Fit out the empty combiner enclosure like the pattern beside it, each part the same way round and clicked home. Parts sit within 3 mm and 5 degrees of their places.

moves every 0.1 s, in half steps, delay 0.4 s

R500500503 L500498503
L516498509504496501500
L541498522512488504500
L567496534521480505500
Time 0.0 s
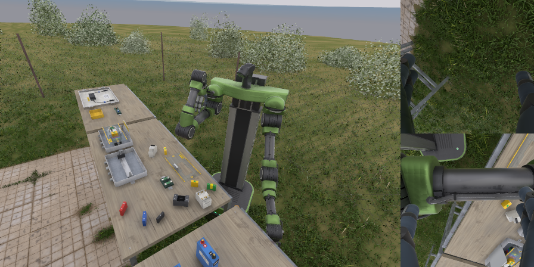C533 R508640557500600500457500410126t500425646i512574647m488574647e482662511 L614804383496588452542545579126t500575645i512426647m488426647e620720478

L583496546526476509500
L582494547526476509500
L571494545524478508500
L548492533518484506500
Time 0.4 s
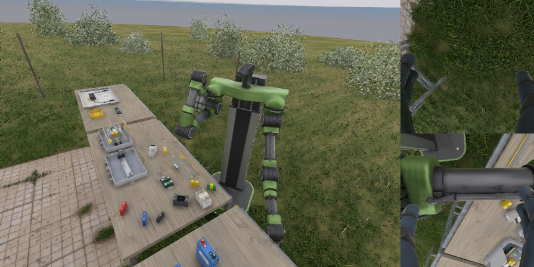C533 R508640557500600500457500410126t500425646i512574647m488574647e482662511 L618804385496590456538542582126t500575645i512426647m488426647e621720478

L526494519
hold
hold
hold
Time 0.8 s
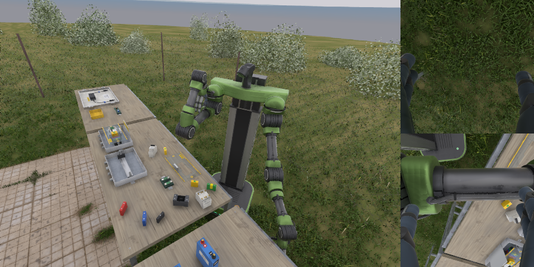C533 R508640558500600500457500410126t500425646i512574647m488574647e482662511 L632803393497595470524530592126t500575645i512426647m488426647e629719477

hold
hold
L500496503
L500494503
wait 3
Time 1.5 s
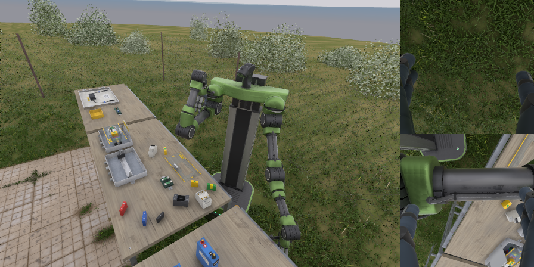C533 R508640557500600500457500410126t500425646i512574647m488574647e482662511 L633803394497596471522529593126t500575645i512426647m488426647e630719477

hold
R500496503 L500494503
R500488503e500494500 L500488503e500486497
R500480503e500484500 L500478503e501476496
R499472504e500476500 L500470503e499464494
R499466504e500470500 L499462504e499458494
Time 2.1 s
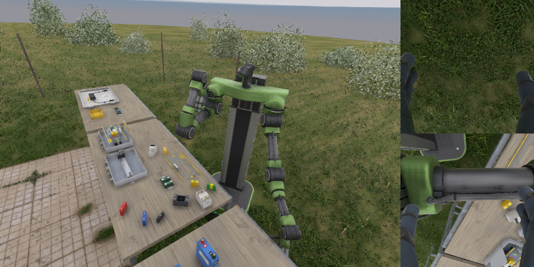C533 R508640557500600500457500410126t500425646i512574647m488574647e482662511 L633803394497596471522529593126t500575645i512426647m488426647e630719477

R499456504e500462500 L499454504e499452494
R500448503e500454500 L499446502e499444494
R500440503e500446500 L499440502e500444497
R500434503e500438500 L500432503e500446500
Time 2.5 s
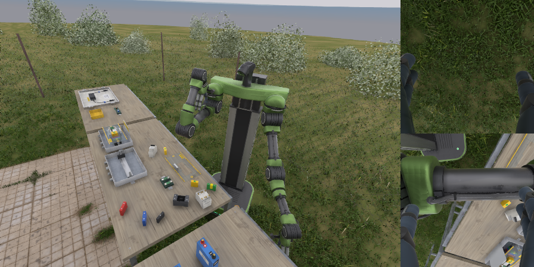C533 R508637557500600500457500410126t500425646i512574647m488574647e482659511 L633799394497596471522529593126t500575645i512426647m488426647e630717477

R500436503e500440500 L500434503e500444500
R499438504e500444500 L500436503e500442497
R499442504e500446500 L500438503e501440496
R499444502e500448500 L500440503e499440494
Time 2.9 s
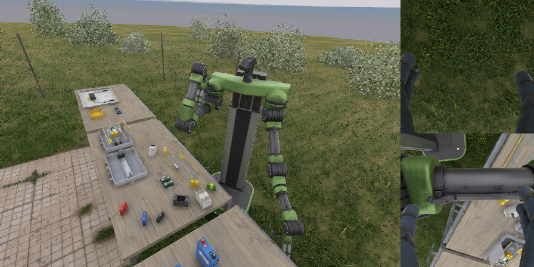C533 R508628558500600500457500410126t500425646i512574647m488574647e482651511 L633790394497596471522529593126t500575645i512426647m488426647e630709477

R499444502e500450500 L500442503e499440494
R500444503e500450500 L500442503e499440494
R500444503e500448500 L499442502e499440494
R499446504e500450500 L499444502e499440494
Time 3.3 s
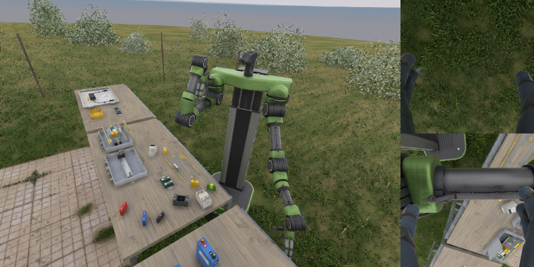C533 R508617558500600500457500410126t500425646i512574647m488574647e482640511 L633780394497596471522529593126t500575645i512426647m488426647e630701478

R499448504e500452500 L499446504e499440494
R499446504e500450500 L499444504e499440494
R500442503e501448498 L500440503e501440496
R500444503e501448498 L500442503e499440494
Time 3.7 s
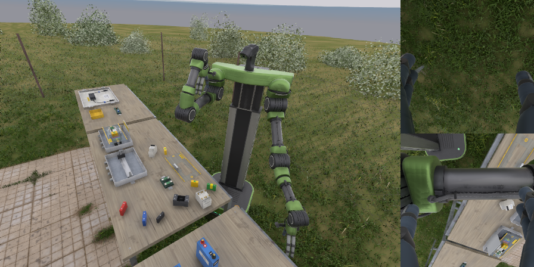C533 R508607557500600500457500410126t500425646i512574647m488574647e482628511 L633770394497596471522529593126t500575645i512426647m488426647e630689478

R500442503e501448498 L500440503e499440494
R500444503e500450500 L500442503e499438494
R499442504e500448500 L499440502e499438494
R499444504e500450500 L499442502e499440494
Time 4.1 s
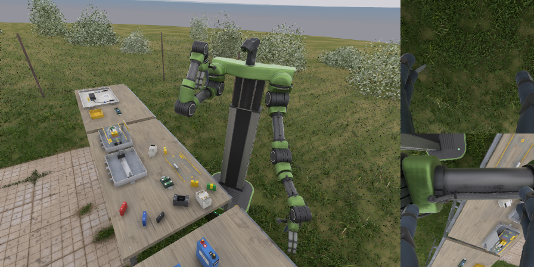C533 R508599557500600500457500410126t500425646i512574647m488574647e482621511 L633761394497596471522529593126t500575645i512426647m488426647e630682478

R499446504e500452500 L499444502e499442494
R500448503e500454500 L499446504e499444494
R500450503e500454500 L499446504e499442494
R500446503e500452500 L499444504e499440494
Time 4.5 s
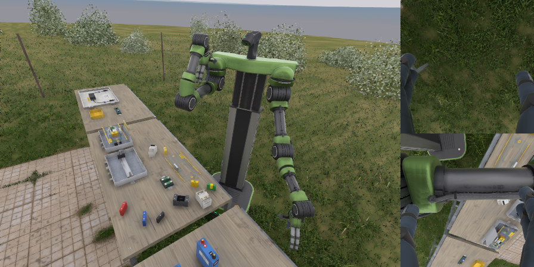C533 R508588558500600500457500410126t500425646i512574647m488574647e482610511 L633751394497596471522529593126t500575645i512426647m488426647e630670478

R499444504e500448500 L500442503e499438494
R499442504e500446500 L500440503e499438494
R499442504e500448500 L500440503e499438494
R500444503e500448500 L500440503e499438494
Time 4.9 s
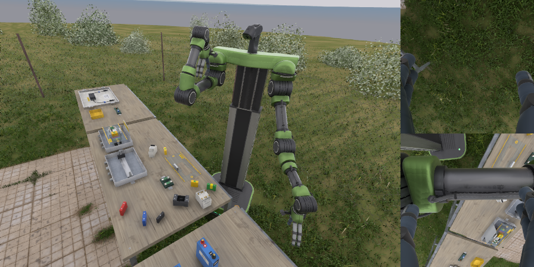C533 R508579557500600500457500410126t500425646i512574647m488574647e482601511 L633742394497596471522529593126t500575645i512426647m488426647e630661478

R500444503e500450500 L500442503e499438494
R500444503e500448500 L500442503e499440494
R499446504e500450500 L500444503e499440494
R499446504e500450500 L499444504e499440494
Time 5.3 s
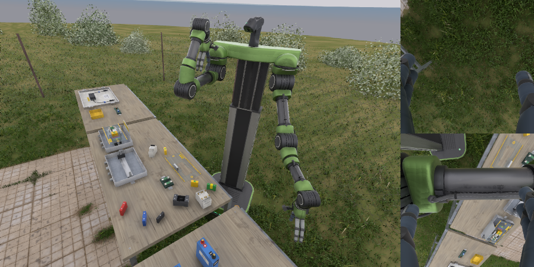C533 R508570557500600500457500410126t500425646i512574647m488574647e482591511 L633733394497596471522529593126t500575645i512426647m488426647e630652478

R499444504e500450500 L499442504e499438494
R499444504e500448500 L499440504e499436494
R499440504e500446500 L500438503e499436494
R499442504e501448498 L500440503e499436494
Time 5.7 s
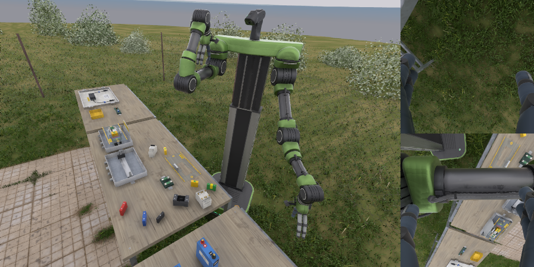C533 R508562557500600500457500410126t500425646i512574647m488574647e482584511 L633725394497596471522529593126t500575645i512426647m488426647e630645478

R500444503e503450500 L500444503e499436492
R500452503e503458500 L500450503e500434490
R500460503e502466501 L499458504e498438489
R499470504 L499466504e500452490
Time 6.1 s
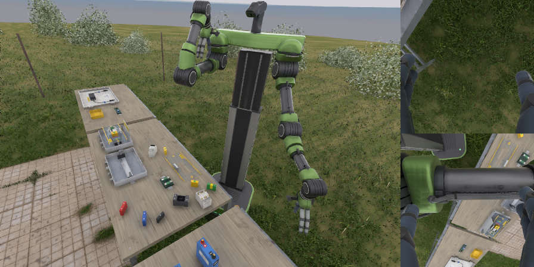C533 R508551558500600500457500410126t500425646i512574647m488574647e482572511 L633714394497596471522529593126t500575645i512426647m488426647e630633478

R499478504 L499476504e499468492
R499486504 L499484502
L499490502
hold
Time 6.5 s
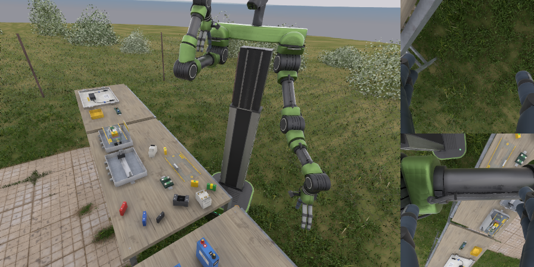C533 R508544557500600500457500410126t500425646i512574647m488574647e482565511 L633707394497596471522529593126t500575645i512426647m488426647e630624477

hold
hold
L504486518502510501500t500495500i500505500m500505500
L510478534503524500500t500489500i500509500m500509500
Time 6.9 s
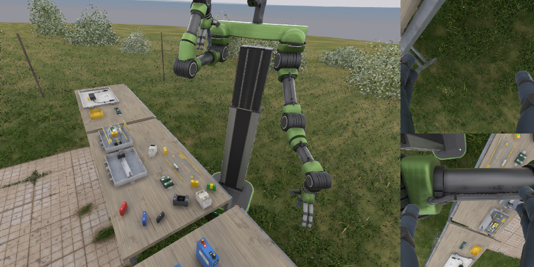C533 R508542557500600500457500410126t500425646i512574647m488574647e482564511 L633705394497596471522529593126t500575645i512426647m488426647e630622477

L519470559504542498500t500496501i500503501m500503501
L526464576505558496500t500499500i500501500m500501500
L532462595506572495500t500496500i500504500m500504500
L536460610508582493500t500497499i500503499m500503499
L537462619509588491500t500497499i500503499m500503499
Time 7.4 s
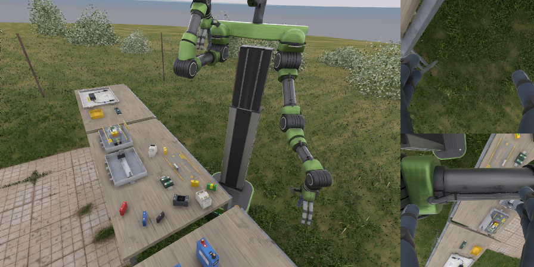C533 R508542557500600500457500410126t500425646i512574647m488574647e482564511 L634703397495596473530528591118t500568646i512433647m488433647e630625480

L538462624510590490500t500499500i500501500m500501500
L540464625511590488500t500493501i500505501m500505501
L540464628512592487500t500498500i500502500m500502500
L542464629511592485500t500494501i500505501m500505501
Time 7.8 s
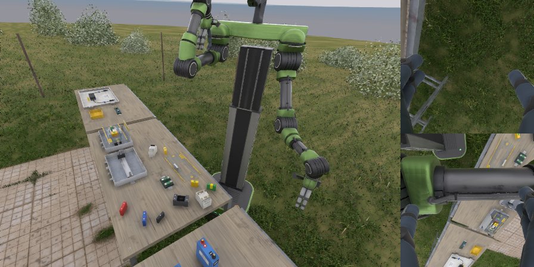C533 R508542558500600500457500410126t500425646i512574647m488574647e482564511 L639697412487597479565524572113t500565646i512435647m488435647e631637495

L541466631506592485500t500503499i500499499m500499499
L541466634503592485500
L541468637502590484500
L541468634499586484500i500499500m500499500
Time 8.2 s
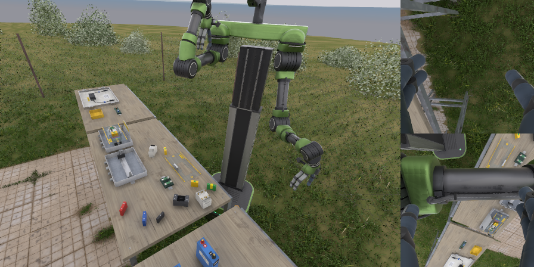C533 R508542557500600500457500410126t500425646i512574647m488574647e482564511 L645692433486599492594516531105t500561646i512438647m488438647e631646515

L538472627498580486500
L533480608498568489500
L525488585497552490500
L515496551498532493500
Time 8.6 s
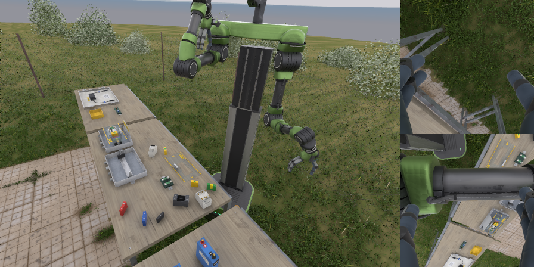C533 R508542558500600500457500410126t500425646i512574647m488574647e482564511 L653686455493600500598507479109t500564645i512438646m488438646e630650539

hold
L504500508
hold
hold
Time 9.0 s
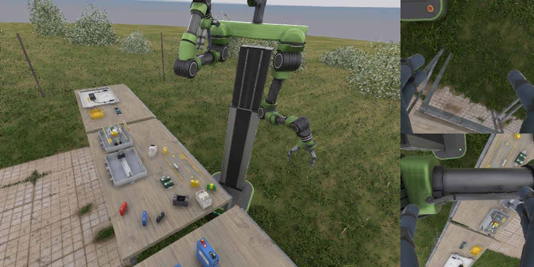C533 R508542558500600500457500410126t500425646i512574647m488574647e482564511 L658683473499600500583501445109t500564645i512437647m488437647e625649562

hold
hold
hold
L500500503
